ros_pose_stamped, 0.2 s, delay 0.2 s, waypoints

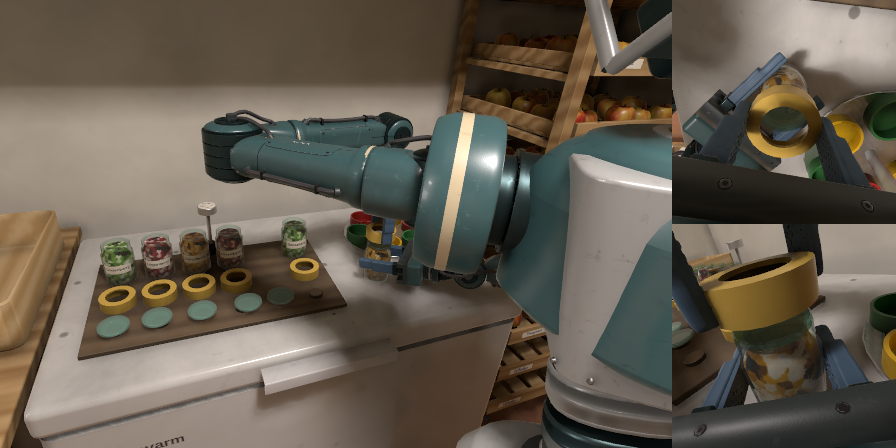R 337 361 48, 8 99 -11, 100 -8 0, 57. L 335 342 114, 1 0 -100, 86 52 1, 59. Base. Camera -413 219 506, 85 25 -45, 31 -95 5
right_pose: {position: {x: 0.3368, y: 0.3608, z: 0.0480}, orientation: {x: -0.545, y: -0.505, z: -0.492, w: 0.453}}
right_gripper: {position: 0.0570}
left_pose: {position: {x: 0.3353, y: 0.3424, z: 0.1137}, orientation: {x: 0.492, y: 0.870, z: 0.002, w: 0.006}}
left_gripper: {position: 0.0592}
base: {forward: 0.0000, left: 0.0000, turn_left: 0.000}

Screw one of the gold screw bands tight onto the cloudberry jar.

right_pose: {position: {x: 0.3363, y: 0.3613, z: 0.0489}, orientation: {x: -0.548, y: -0.505, z: -0.489, w: 0.454}}
right_gripper: {position: 0.0471}
left_pose: {position: {x: 0.3353, y: 0.3424, z: 0.0917}, orientation: {x: 0.492, y: 0.870, z: 0.003, w: 0.006}}
left_gripper: {position: 0.0499}
base: {forward: -0.0006, left: 0.0000, turn_left: 0.000}
